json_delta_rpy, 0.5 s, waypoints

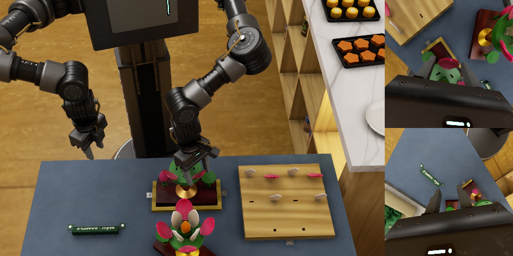R 452 -233 264, 0 1 -100, -72 69 1, 38. L 555 58 163, 21 11 -97, 48 -88 0, 62. Base. Camera 1327 -138 1382, -61 14 -78, 25 97 -2

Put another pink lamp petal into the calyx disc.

{"right": {"position": {"x": -0.5, "y": 0.5, "z": 0.7}}, "left": {"position": {"x": -1.8, "y": -0.3, "z": 18.5}, "rotation": {"roll": -0.2, "pitch": 0.0, "yaw": -0.2}}, "base": {"forward": 0.8, "left": 0.0, "turn_left": 0.1}}
